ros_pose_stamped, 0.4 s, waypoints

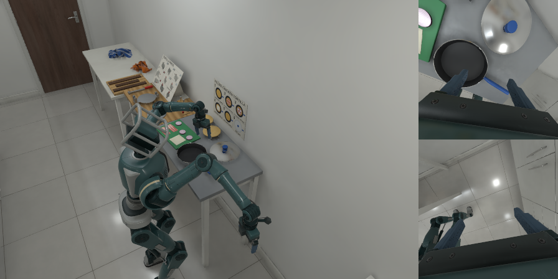R 374 -562 183, 0 0 -100, 0 -100 0, 110. L 472 222 204, 9 -15 -98, 50 -85 18, 88. Base. Camera -101 -1208 1439, 30 71 -64, 92 -39 1
right_pose: {position: {x: 0.3739, y: -0.5623, z: 0.1828}, orientation: {x: 1.000, y: 0.001, z: 0.001, w: 0.000}}
right_gripper: {position: 0.1100}
left_pose: {position: {x: 0.4716, y: 0.2224, z: 0.2037}, orientation: {x: 0.961, y: 0.261, z: 0.025, w: 0.086}}
left_gripper: {position: 0.0878}
base: {forward: 0.0000, left: 0.0000, turn_left: 0.000}

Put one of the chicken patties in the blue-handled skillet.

right_pose: {position: {x: 0.3737, y: -0.5622, z: 0.1827}, orientation: {x: 1.000, y: 0.001, z: 0.001, w: 0.000}}
left_pose: {position: {x: 0.4760, y: 0.2322, z: 0.1991}, orientation: {x: 0.908, y: 0.394, z: 0.061, w: 0.130}}
left_gripper: {position: 0.0788}
